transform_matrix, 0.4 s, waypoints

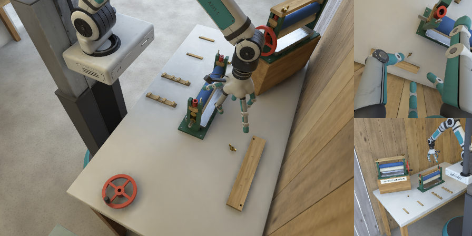R 586 23 257, -1 -4 -100, 51 86 -4, 71, tips 0 -44 146, 110 -36 131, 25 35 146, -25 35 146, -112 -37 129. Base. Camera 665 -555 928, -27 53 -80, 89 46 0
matrix: -0.860 0.509 -0.012 0.586 0.510 0.860 -0.036 0.023 -0.008 -0.037 -0.999 0.257; gripper: 0.071; thumb: 0.000 -0.044 0.146; index: 0.110 -0.036 0.131; middle: 0.025 0.035 0.146; ring: -0.025 0.035 0.146; little: -0.112 -0.037 0.129
base: 0.000 0.000 0.000

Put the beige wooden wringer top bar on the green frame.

matrix: -0.565 0.825 -0.002 0.657 0.825 0.565 -0.018 -0.022 -0.014 -0.012 -1.000 0.199; gripper: 0.084; thumb: 0.000 -0.050 0.147; index: 0.114 -0.037 0.127; middle: 0.029 0.041 0.146; ring: -0.028 0.039 0.146
